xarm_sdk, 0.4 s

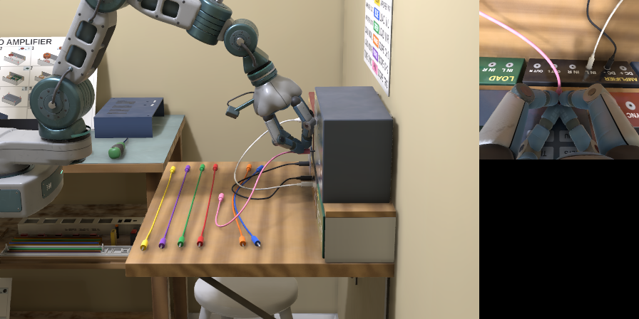R 740 -51 147, 49 2 -87, 59 73 35, 6, tips 0 -14 155, 13 0 155, 0 10 153, -9 0 153. Base. Camera 670 -1697 604, -4 96 -29, 100 3 -2
arm.set_servo_cartesian([739.7, -51.4, 146.6, 158.3, 19.9, 133.3])
arm.set_gripper_position(29)
arm.move_thumb(0.0, -14.1, 155.2)
arm.move_index(13.4, 0.0, 155.0)
arm.move_middle(0.0, 10.4, 153.3)
arm.move_ring(-9.2, 0.0, 152.9)
base.move(0.0, 0.0, 0.0)

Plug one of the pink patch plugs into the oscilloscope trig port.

arm.set_servo_cartesian([743.6, -51.3, 147.9, 158.2, 20.0, 133.3])
arm.set_gripper_position(0)
arm.move_thumb(0.0, -0.1, 147.1)
arm.move_index(-8.6, 0.0, 140.6)
arm.move_middle(0.0, -7.7, 141.7)
arm.move_ring(7.9, 0.0, 141.4)
